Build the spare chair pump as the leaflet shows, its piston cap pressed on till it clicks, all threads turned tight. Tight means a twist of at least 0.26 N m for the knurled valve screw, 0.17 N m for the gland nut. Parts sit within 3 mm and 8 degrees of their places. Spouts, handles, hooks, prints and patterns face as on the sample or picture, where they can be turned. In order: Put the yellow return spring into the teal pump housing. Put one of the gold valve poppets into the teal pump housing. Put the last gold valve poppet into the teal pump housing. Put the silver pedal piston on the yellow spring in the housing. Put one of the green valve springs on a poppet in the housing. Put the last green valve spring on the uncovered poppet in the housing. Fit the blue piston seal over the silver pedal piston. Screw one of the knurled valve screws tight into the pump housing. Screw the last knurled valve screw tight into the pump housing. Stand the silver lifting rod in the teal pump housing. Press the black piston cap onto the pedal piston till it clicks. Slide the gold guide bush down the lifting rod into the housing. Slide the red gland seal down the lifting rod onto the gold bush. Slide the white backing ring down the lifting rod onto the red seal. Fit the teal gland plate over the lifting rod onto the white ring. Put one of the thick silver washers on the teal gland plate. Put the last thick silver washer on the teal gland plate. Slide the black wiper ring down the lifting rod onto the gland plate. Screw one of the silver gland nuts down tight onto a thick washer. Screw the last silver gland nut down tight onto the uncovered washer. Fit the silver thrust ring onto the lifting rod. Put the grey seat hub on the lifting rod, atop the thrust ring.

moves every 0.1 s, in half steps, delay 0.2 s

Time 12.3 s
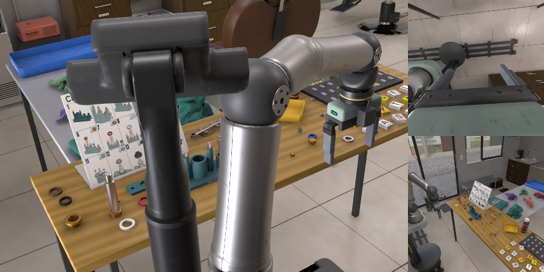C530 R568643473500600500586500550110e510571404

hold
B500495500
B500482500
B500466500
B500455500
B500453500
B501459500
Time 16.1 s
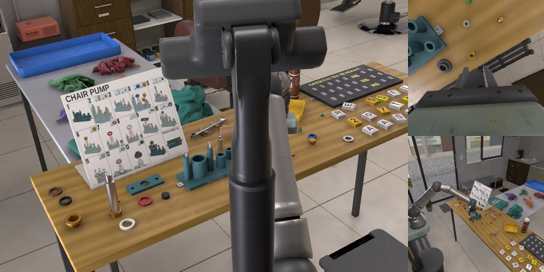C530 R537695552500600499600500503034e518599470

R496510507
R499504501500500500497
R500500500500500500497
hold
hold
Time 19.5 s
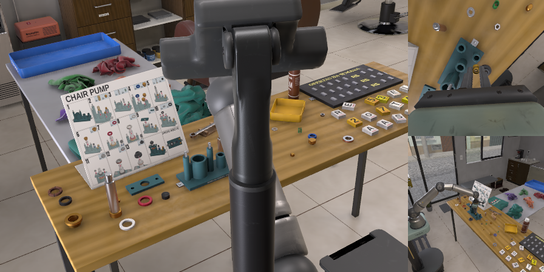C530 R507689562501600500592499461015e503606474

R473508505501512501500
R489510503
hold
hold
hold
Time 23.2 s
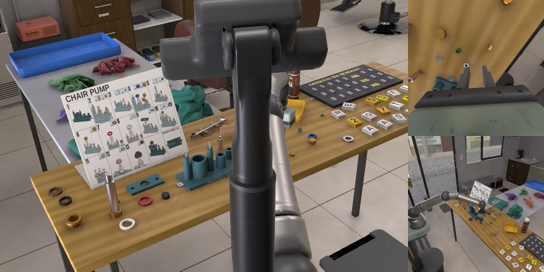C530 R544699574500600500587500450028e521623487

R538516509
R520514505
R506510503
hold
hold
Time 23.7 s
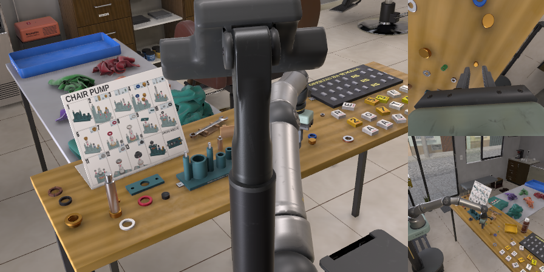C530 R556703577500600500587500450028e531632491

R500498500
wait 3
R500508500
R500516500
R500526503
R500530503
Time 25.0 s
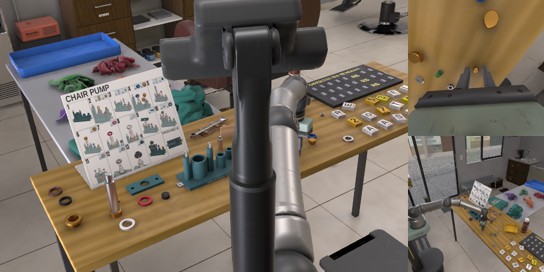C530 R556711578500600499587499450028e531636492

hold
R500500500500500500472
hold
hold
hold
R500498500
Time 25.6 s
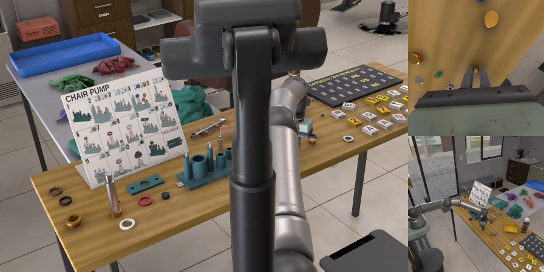C530 R556711577500600500587499450012e531636492

R499490501
R494480500
R472470498
R445464497
R421462496
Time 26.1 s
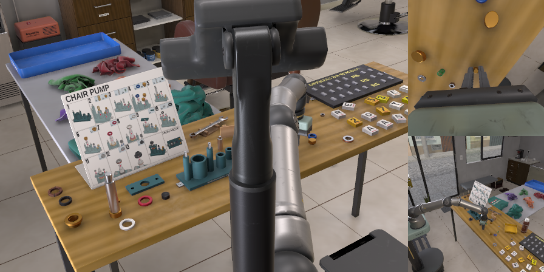C530 R555708577500600500587499450012e531635492

R408464495
R398466494
R398468494
R398470494
R401474494
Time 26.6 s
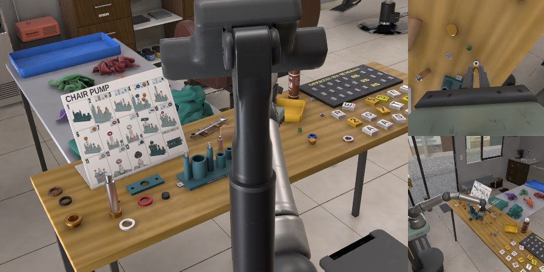C530 R531698577501600500587499450012e518626489

R411480495
R426488496
R452500498
R473508499
R490506502
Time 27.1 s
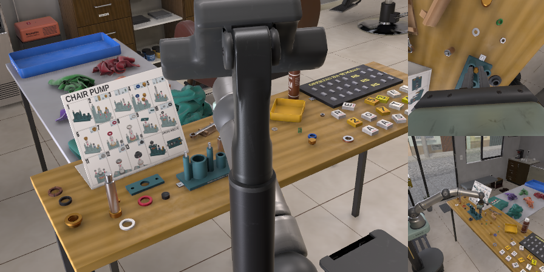C530 R507693575501600499587499450012e506624486

R497502500
hold
R500500500
hold
hold
hold
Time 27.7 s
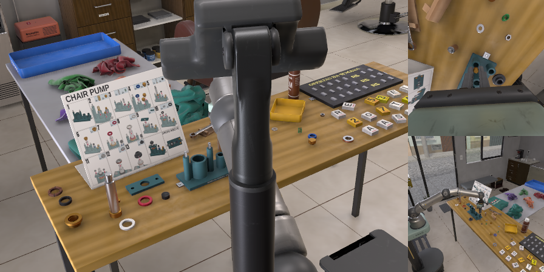C530 R504694575500600499587499450012e505624486

R500508500
R500514500
R500522500e490506502
R500526500501500501500e490506502
R497524500
R500514500
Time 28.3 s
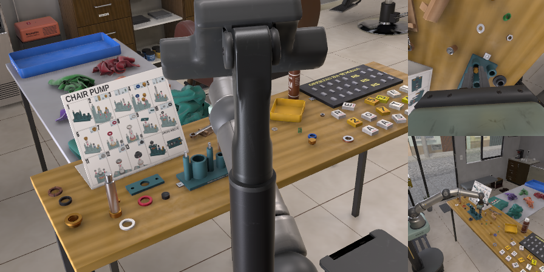C530 R505697575500600500587499450012e504625486

R500506500
hold
hold
hold
R500500500500500500511
hold
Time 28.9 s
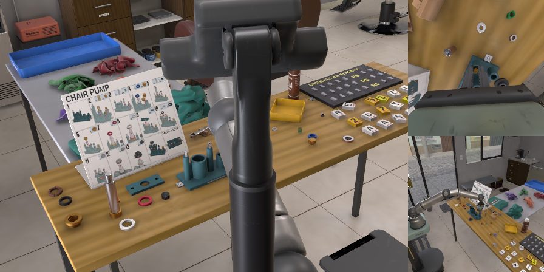C530 R504700575500600500587500450012e503626486

hold
hold
R500494500
R500484500
R497466497
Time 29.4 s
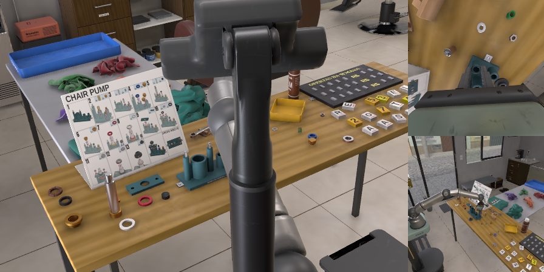C530 R504700575500600500587500450023e503626486

R491444495
R477428486497500500500
R457422476496500502500
R435432463496500502503
R420448454496500502500
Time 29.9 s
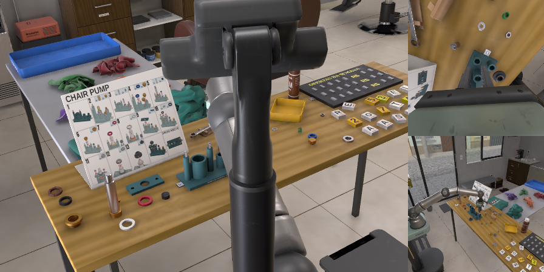C530 R502689574500600500587500450023e503622484

R411470448494500503500
R408486446494500503500
R407498444494500503500
R405506446494500503500
R407514447494500503503
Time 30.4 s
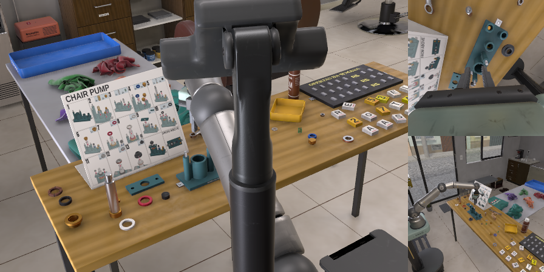C530 R480677562498600495587500450026e494612475

R410520447
R411528448496500504500
R412534447494500503500
R414542451494500503500
R412546450e457512481
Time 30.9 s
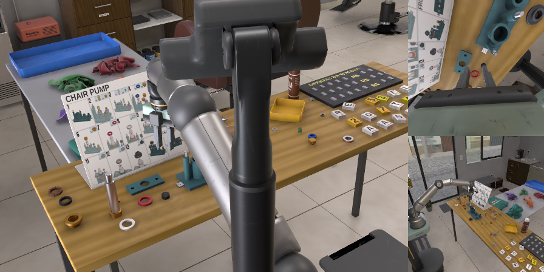C530 R454681547495599491587500450029e483608467

R417548451497500503500e457516481
R420550451494500503500e461522485
R427548458494500503500
R437546465
R454538473499500501500
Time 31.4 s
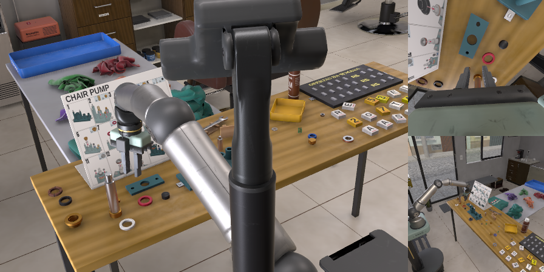C530 R431694533493599487587500450029e472612462

R474528484
R489516495
R496506499
hold
hold
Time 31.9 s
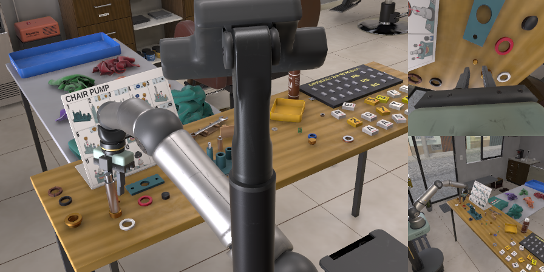C530 R420703527492599485587500450029e466617461

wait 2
R500506500
R500516500
R500528500499498501500
R500532500499498501497
R500528500500500500500
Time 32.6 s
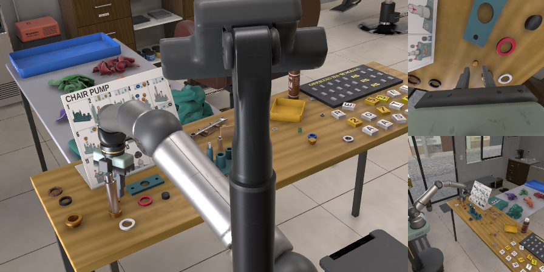C530 R420705527491598485587500450029e466618461

R499518499
hold
R500504500
hold
R500500500
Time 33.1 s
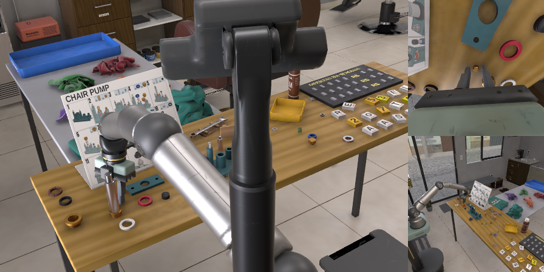C530 R420711527491598485587500451026e465620462

R500498500500500500474
hold
R500500500
hold
R500498500
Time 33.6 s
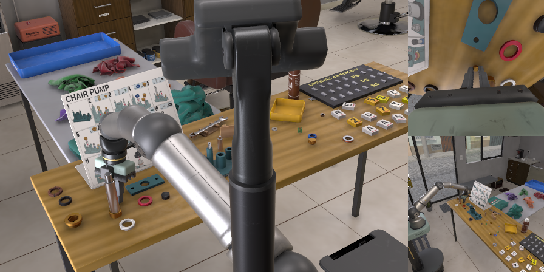C530 R420711527491598485587500451012e465620462

R500490500
R500476500
R500452500
R500430500
R501408501
R506400503500498500500
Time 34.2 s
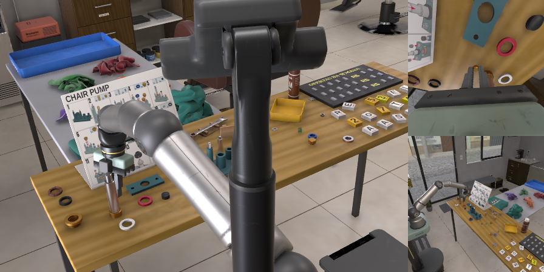C530 R420703527491598485587500451012e466618461

R514408505500494500500
R519424507500492500500
R516448507
R511470505500496500500
R506488503
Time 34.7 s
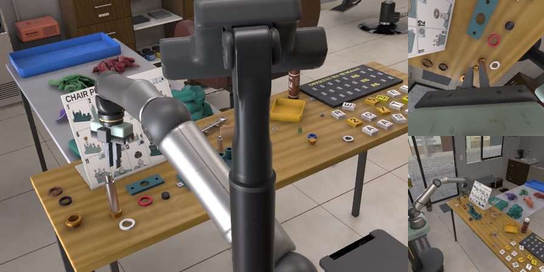C530 R423679528491598485589501454012e471610459

hold
hold
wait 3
B500495500
B500486500
B501474500
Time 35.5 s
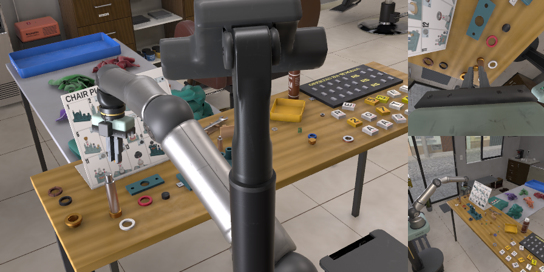C530 R424677529492598484590500456012e472609459

B501464500
B500456501
B500449501
B500442501
B500437500
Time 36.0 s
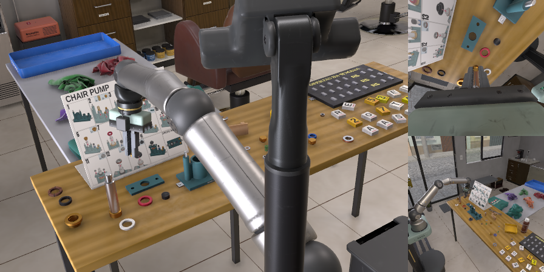C530 R437677537492598484590500456012e485609467

B500435500
B500434501
B500435501
B500437501
B500440500
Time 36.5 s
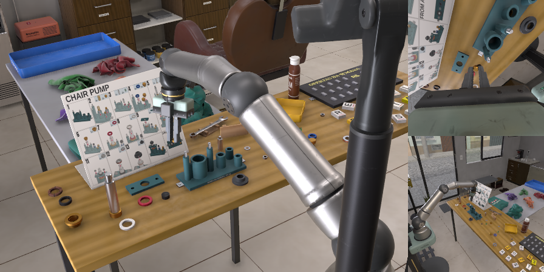C530 R466677554492598484590500456012e515609484

B500446500
B500453501
B500461501
B500470500
B500481500
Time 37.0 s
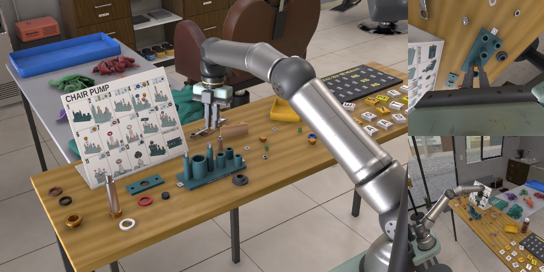C530 R493677570492598484590501456012e542609500

B500491500
hold
hold
hold
hold
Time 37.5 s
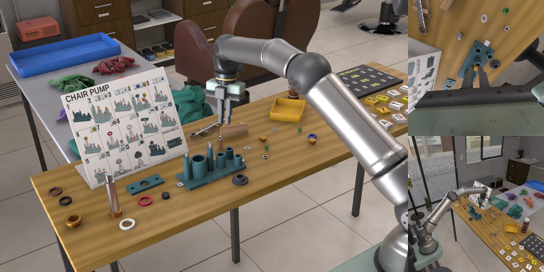C530 R501677574492598484590500456012e550609505

R501502499500496500500
R503504497500492500500
R504506496500484500500
R506510494500478500500
R508514491500472500500
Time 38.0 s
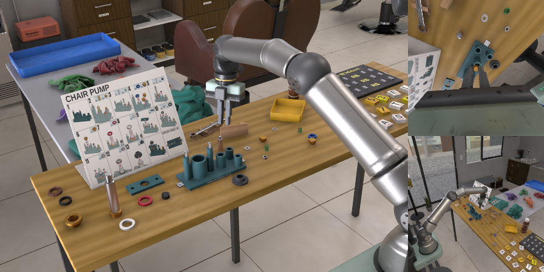C530 R502677574492598484591500459012e550609505

R511516488500466500500
R512516490500464500500
R511518491500464500500
R510518490500462500500
R511518488499462499500
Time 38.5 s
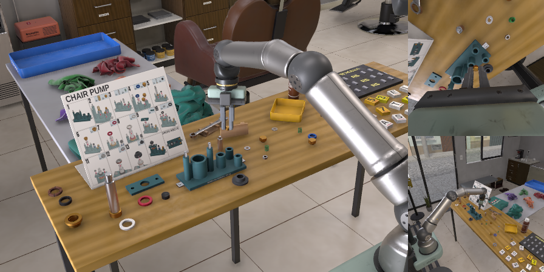C530 R504681572497598483599501486012e551608505

R512516490500464500500
R512518490500464500500
R511516488500464500500
R510518490500464500500
R511516491501464499500
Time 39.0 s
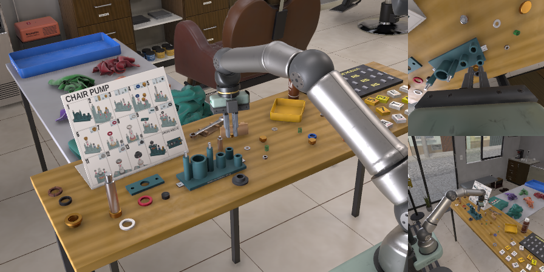C530 R507686569503598483598501522012e551607504

R512516490501464499500
R508518488500464500500
R510518490500464500500
R510514493500468500500
R508510491500474500500
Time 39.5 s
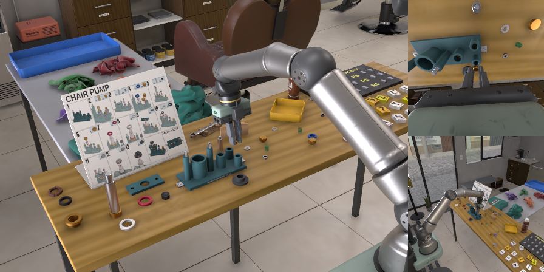C530 R510691566509598485584500554012e552605503

R506508494500484500500
R503504497500490500500
R501502499
hold
hold
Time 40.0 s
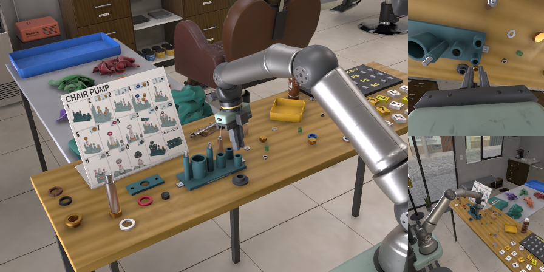C530 R512693564512599488571500571012e553603502

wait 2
R500508500
R500516500
R500522500
R499524499
R500522497
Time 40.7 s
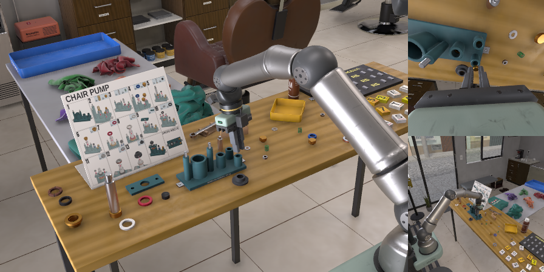C530 R512696564512599488571500571012e553604502

R500516500
R500508500
hold
hold
hold
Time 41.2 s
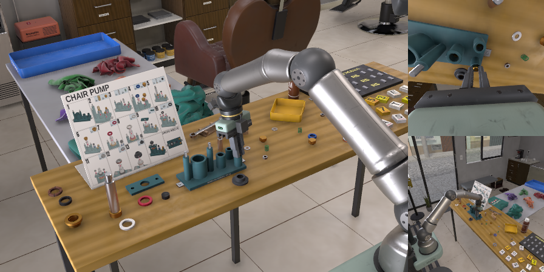C530 R512700564512599488571500571012e552605503

R500500500499500499511
hold
R500498500500500500500
R500490503501498501500
R497484506503498503500
R491478519507496507500
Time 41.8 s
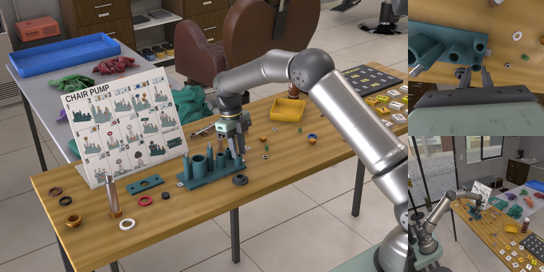C530 R512700564513598487571500571023e552606503

R482476533510492512504
R474476547516488518500
R470480557519486521506
R470482560519484524500
R470486560518484525500
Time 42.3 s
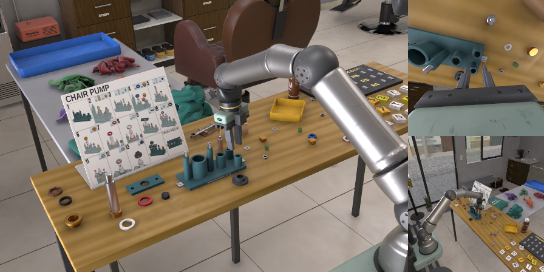C530 R508694571504600496566500575027e554604503

R469488559518486525500
R470490557518486525504
R474496550515488522500
R480502542510490518500
R485510527507494513500
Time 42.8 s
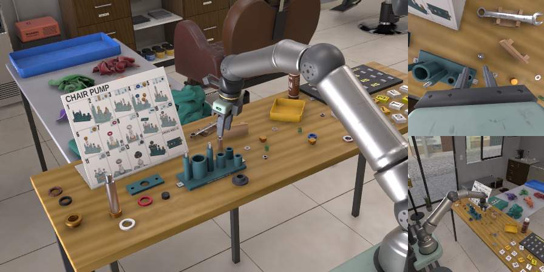C530 R500690587481597512554500584033e559605508

R493512513504496507500
R497508503
R499504501
hold
hold
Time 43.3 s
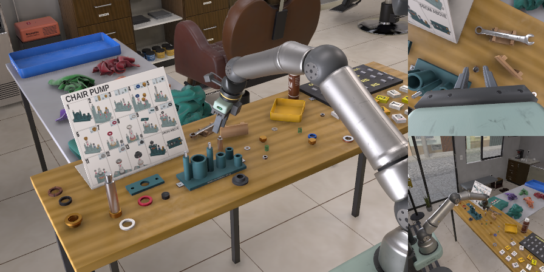C530 R497692594471594517549500587033e561608512

hold
R499506499
R500514497
R500526497
R500534500501500501497
R500536500
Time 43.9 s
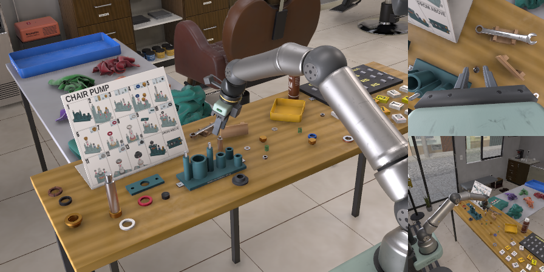C530 R496694593471594517549500587033e561608513

R500532500
R500524500
R500518500
R500510500
hold
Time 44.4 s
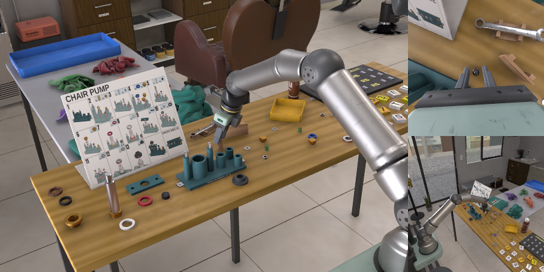C530 R496703593470594517549500587030e560611514

hold
hold
hold
R500498500500500500470
hold
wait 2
